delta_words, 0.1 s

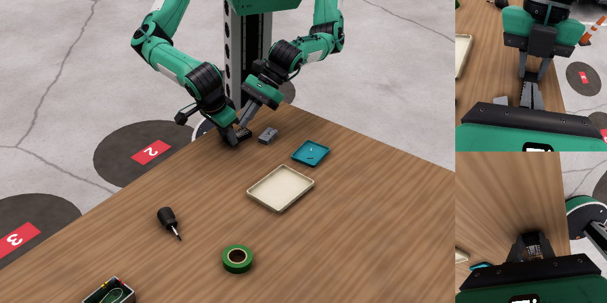R -10 811 1115, 27 94 20, -60 0 80, 34. L 27 785 1145, -56 71 -43, -60 0 80, 2. Camera 1651, -1 61 79, 100 2 0

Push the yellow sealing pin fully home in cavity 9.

R left 1 down 12 away 1 tipaway 0 close 10 L right 3 down 2 near 5 tipaway 0 open 2
